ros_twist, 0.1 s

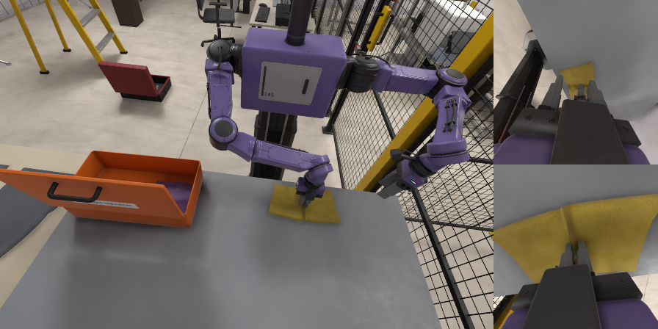R 382 136 865, 10 0 -99, -2 -100 0, 11. L 382 367 1032, 0 -30 -95, 94 -32 11, 48. Base. Camera 858 -63 1657, -62 -5 -78, -14 99 4

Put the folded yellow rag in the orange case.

right_twist: {linear: {x: 0.000, y: 0.000, z: 0.000}, angular: {x: 0.00, y: 0.00, z: 0.00}}
right_gripper: {position: 0.005}
left_twist: {linear: {x: 0.000, y: 0.000, z: 0.000}, angular: {x: 0.00, y: 0.00, z: 0.00}}
left_gripper: {position: 0.048}
cmd_vel: {linear: {x: 0.000, y: 0.000}, angular: {z: 0.00}}
